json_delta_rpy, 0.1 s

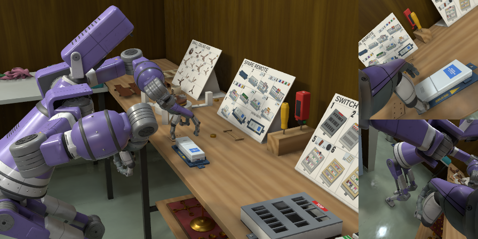R 168 -438 138, 0 0 -100, -17 99 0, 0, tips 17 41 104, 20 51 106, 7 44 63, -10 43 56. L 503 -60 71, 0 1 -100, -100 2 0, 79, tips 16 -1 124, 23 -95 124, 6 -96 124, -10 -40 66. Base. Camera -75 -1527 696, 34 88 -34, 93 -37 -3

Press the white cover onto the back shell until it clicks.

{"right": {"thumb": {"thumb_x": -0.6, "thumb_y": -4.0, "thumb_z": 2.0}, "index": {"index_x": -1.1, "index_y": 4.0, "index_z": 1.9}}, "left": {"position": {"x": -0.2, "y": -0.8, "z": 0.3}, "rotation": {"roll": 0.2, "pitch": 0.0, "yaw": 0.5}, "grip": 0.70, "middle": {"middle_x": 0.7, "middle_y": 1.7, "middle_z": 0.3}}}
